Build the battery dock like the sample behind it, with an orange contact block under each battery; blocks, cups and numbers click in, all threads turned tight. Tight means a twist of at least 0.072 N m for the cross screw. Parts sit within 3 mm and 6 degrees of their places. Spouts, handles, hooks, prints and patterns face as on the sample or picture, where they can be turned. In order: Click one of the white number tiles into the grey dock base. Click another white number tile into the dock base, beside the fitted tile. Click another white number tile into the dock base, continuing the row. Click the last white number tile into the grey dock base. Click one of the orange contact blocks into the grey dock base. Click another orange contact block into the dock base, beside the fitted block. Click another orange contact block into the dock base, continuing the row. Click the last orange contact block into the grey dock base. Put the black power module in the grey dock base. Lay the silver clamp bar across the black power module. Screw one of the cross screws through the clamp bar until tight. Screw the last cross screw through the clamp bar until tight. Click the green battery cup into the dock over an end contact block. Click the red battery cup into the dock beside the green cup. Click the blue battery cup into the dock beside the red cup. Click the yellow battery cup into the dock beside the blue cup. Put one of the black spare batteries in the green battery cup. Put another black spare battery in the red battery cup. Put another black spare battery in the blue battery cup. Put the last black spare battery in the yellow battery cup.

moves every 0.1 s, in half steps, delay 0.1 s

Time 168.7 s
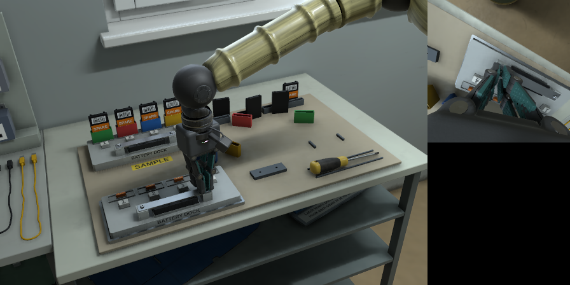C533 R486651440499600500407499465008e594556479

R511500500500604500500
R511500498498606499500
R510500495498606499500
R509500493501604498500
R507500492501604498500
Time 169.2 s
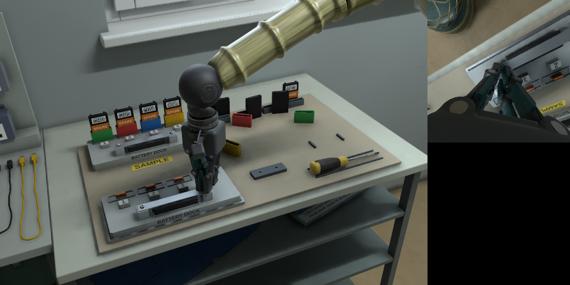C533 R489651440499600500418499558008e594547475

R506500490498604499500
R504500489498606499500e489456472
R502500488500606500500
R501500487500604500500
R498500489498604499500
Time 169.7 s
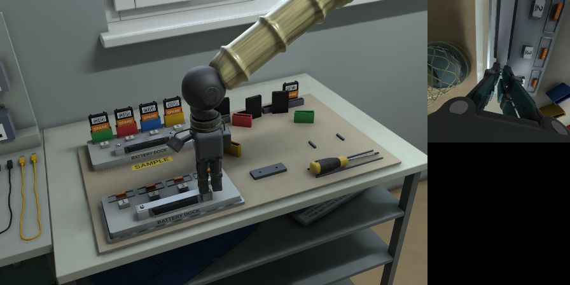C533 R490651437499600500503500600008e591535468

R496500488498608499500
R494500489500610500500
R493500491500612500500e468448445
R490500492500614500500e464448439
R490500494500616500500e463450434
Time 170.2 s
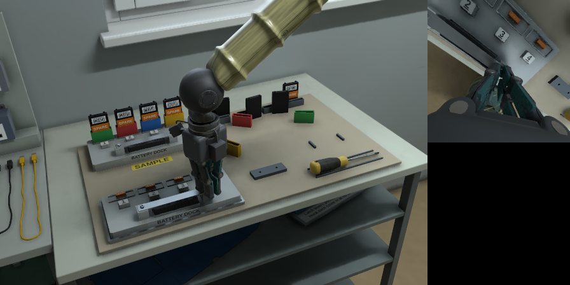C533 R489651435499600500587501550008e584523455

R489500496500616500500e462454432
R488500498500616500500e461458429
R489500502500616500500e460460427
R490500503500614500500e459464424
R492500505501600498500e463470430
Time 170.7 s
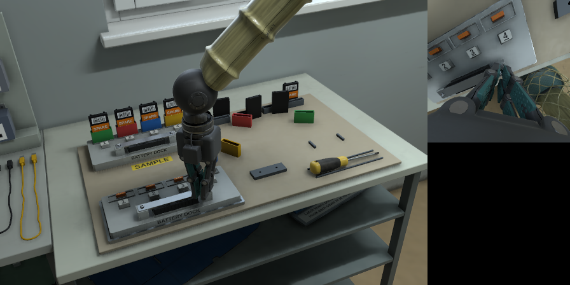C533 R485651435499600500579501438008e574512436

R495500502501558498500e476484456
hold
R501500498500502500500
hold
R501500498500500500510
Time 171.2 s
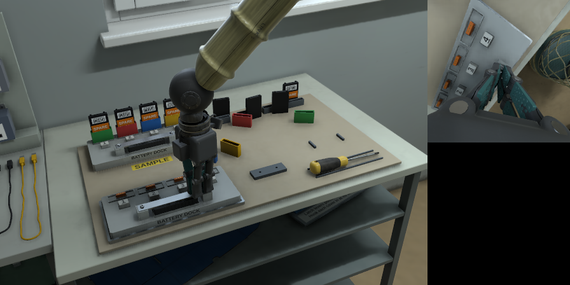C533 R485651436500600500560500420008e571510431

R501500498500498500507
hold
hold
R500500500500486500500
R504500495500444500500
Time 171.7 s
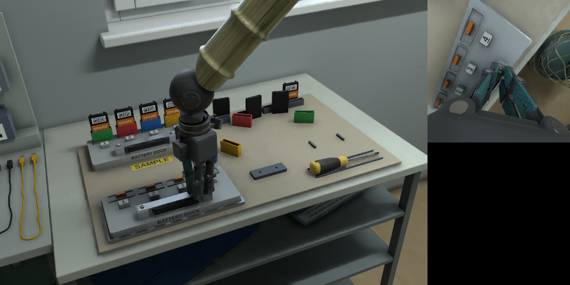C533 R485651435500600500561500421015e571510432

R507498492500404500500
R510498495500386500500
R511498498500384500500e540538573
R511500498500384500500e538542568
R511500500500384500500e537546566
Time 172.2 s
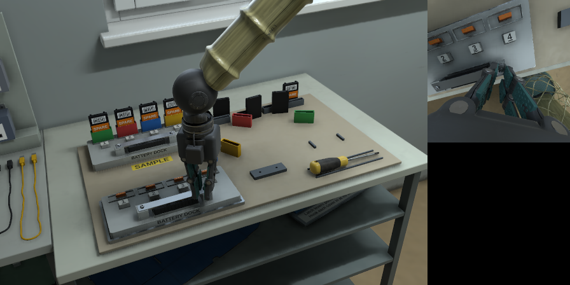C533 R487651434500600500600500500015e581519450

R511500504500386500500e536548563
R510500508500386500500e533548560
R508500507500388500500e530550555
R505500508500390500500e526550549
R505502510500392500500e525548542
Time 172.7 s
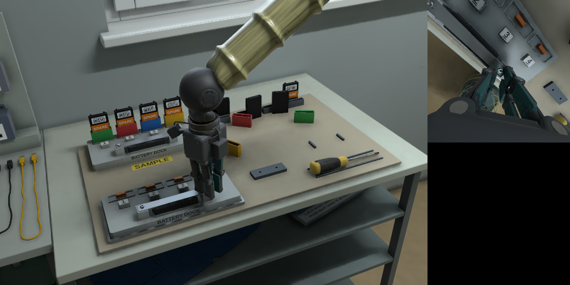C533 R490651436499600500548500588015e590532465

R502500511500394500500
R500500511500396500500
R498500510500396500500
R495502509501396498500
R493500508500396500500
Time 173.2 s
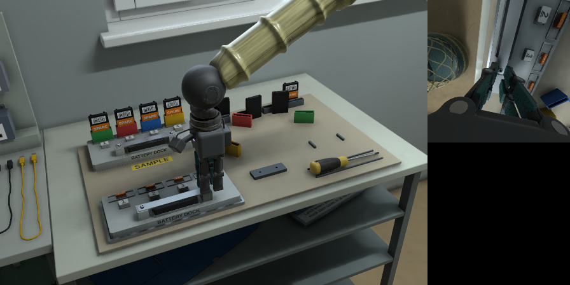C533 R490651439499600500453500588015e594545474

R492500505500394500500
R492500505500394500500
R490500505502396501500
R489500500502396501500
R490500498500396500500
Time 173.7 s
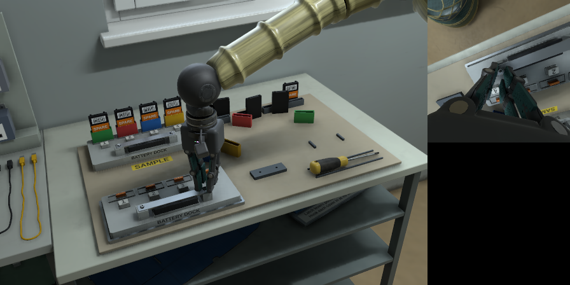C533 R488651441499600500401499511015e595554479

R488500498500396500500
R489500496500394500500
R492500493500394500500
R493500491502396501500
R495502490502396501500
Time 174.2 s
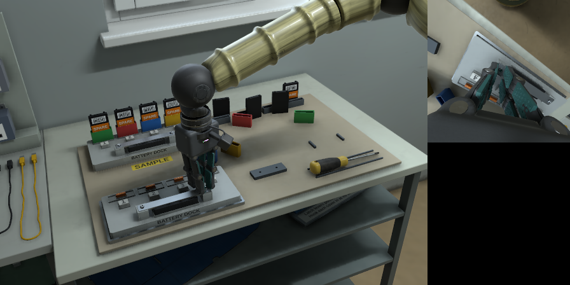C533 R485651440500600500436499423015e594562481

R496502488500394500500
R497502490500418500485
R499500497500460500500
hold
hold
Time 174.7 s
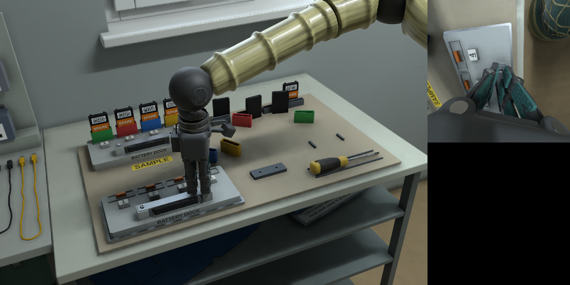C533 R484651438499600500498500400008e593566482

R501500503500524500500
R502500507500566500500
R503500508500594500500
R505500508500604500500
R508500507501606498500
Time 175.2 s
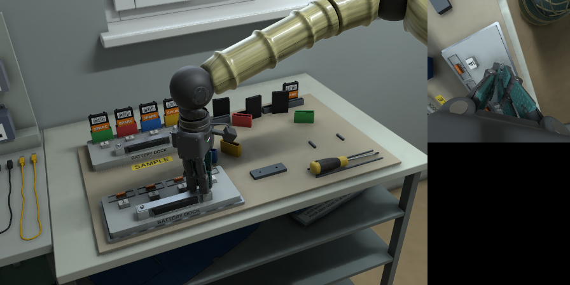C533 R485651439499600500449499414008e594562481

R509500505501606498500
R509500504500604500500
R510500502500604500500
R511500500498604499500
R511500498498604499500
